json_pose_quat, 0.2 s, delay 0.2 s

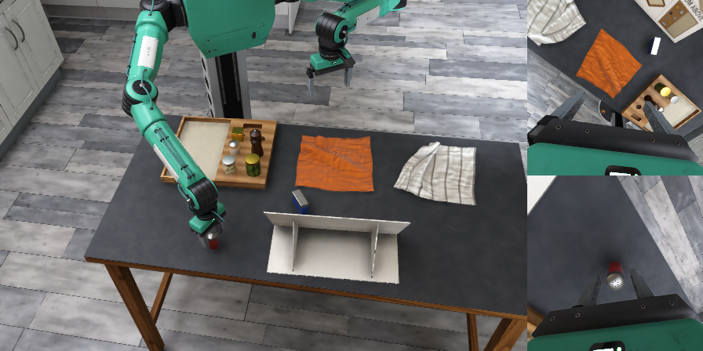R 785 -304 50, 0 -1 -100, 54 -84 0, 55. L 602 167 354, 0 0 -100, 0 -100 0, 110. Base. Camera 1762 -394 1363, -65 18 -74, 33 94 -6
{"right": {"position": [0.785, -0.304, 0.050], "rotation": [0.002, 0.959, 0.282, -0.001], "gripper": 0.055}, "left": {"position": [0.602, 0.167, 0.354], "rotation": [0.000, -1.000, 0.000, 0.001], "gripper": 0.110}, "base": [0.000, 0.000, 0.000]}

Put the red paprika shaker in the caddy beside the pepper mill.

{"right": {"position": [0.785, -0.305, 0.050], "rotation": [0.006, 0.959, 0.282, 0.001], "gripper": 0.023}}
